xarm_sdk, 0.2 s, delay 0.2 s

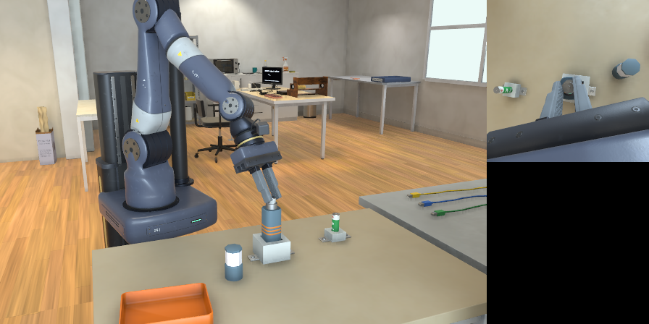R 475 131 150, 53 7 -84, 14 -99 1, 18. Camera 1214 -432 480, -81 53 -26, 55 83 -1
arm.set_servo_cartesian([474.8, 131.1, 150.2, 179.2, -32.6, 8.7])
arm.set_gripper_position(141)

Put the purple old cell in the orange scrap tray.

arm.set_servo_cartesian([475.3, 131.8, 164.2, 179.3, -32.6, 8.7])
arm.set_gripper_position(4)
